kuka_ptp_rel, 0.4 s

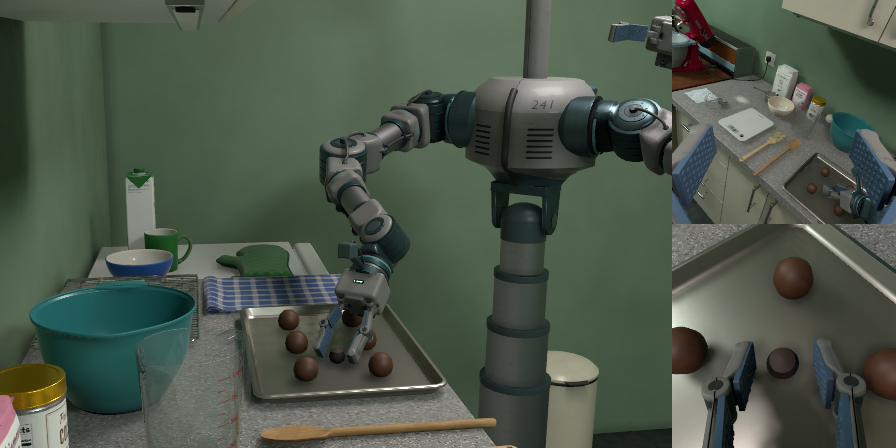R joints 80 7 -99 59 -146 46 73, 741 5 24, 78 10 -62, 13 -99 1, 44. L joints 49 63 7 134 -122 78 46, 454 347 485, 99 -15 -7, -13 -97 21, 96. Torso joints 403. Base. Camera 1703 662 463, -81 -55 -21, -57 82 1

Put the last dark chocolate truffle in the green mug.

R: PTP_REL {A1 0.07, A2 0.17, A3 -0.03, A4 0.10, A5 0.33, A6 -0.40, A7 -0.59}
R: GRIP(21.2)
